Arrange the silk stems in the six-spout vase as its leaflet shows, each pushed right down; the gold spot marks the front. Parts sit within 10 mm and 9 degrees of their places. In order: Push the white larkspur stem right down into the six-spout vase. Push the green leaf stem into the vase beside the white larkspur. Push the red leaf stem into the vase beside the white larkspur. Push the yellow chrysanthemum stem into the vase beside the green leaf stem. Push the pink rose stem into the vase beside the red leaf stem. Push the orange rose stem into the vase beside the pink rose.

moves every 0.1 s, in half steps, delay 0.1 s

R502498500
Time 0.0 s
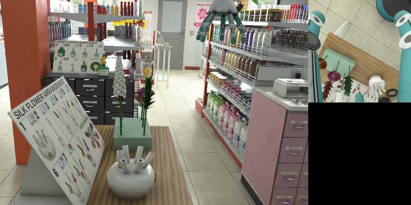C516 R563514527500600500470500405158t500410647i585472647m553573647r447573647l415472647e639405478

R497504496t500504500i496501500m498497500r502497500l504501500
R488512490500498500500t500507500i493502500m496494500r504494500l507502500
R472524478502496500500t500510500i491503500m494492500r506492500l509503500
R457536466502494500500t500510500i490503500m494491500r506492500l510503500
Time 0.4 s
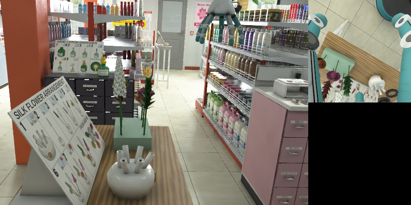C516 R560517524501600501471501404150t500417647i579474647m549567647r451567647l421474647e636406478

R443542456502492500500t500509500i490503500m494491500r506491500l510503500
R434544449504492499500t500506500i490504500m494491500r506491500l510504500
R427538444504492501500t500505500i490504500m493491500r506491500l510504500
R424526438504490501500t500505500i490504500m493491500r507491500l510504500
